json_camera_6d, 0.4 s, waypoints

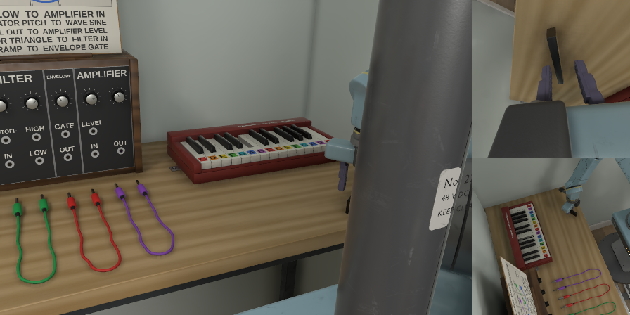R 244 61 888, -4 93 37, -88 -21 44, 34. Camera 415, 4 -93 -37
{"arm": {"position": [0.244, 0.061, 0.888], "rotation": [-0.482, 0.307, -0.821, -0.876, -0.210, 0.435], "gripper": 0.034}}

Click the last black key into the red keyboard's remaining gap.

{"arm": {"position": [0.240, 0.062, 0.890], "rotation": [-0.482, 0.307, -0.821, -0.875, -0.209, 0.436], "gripper": 0.034}}
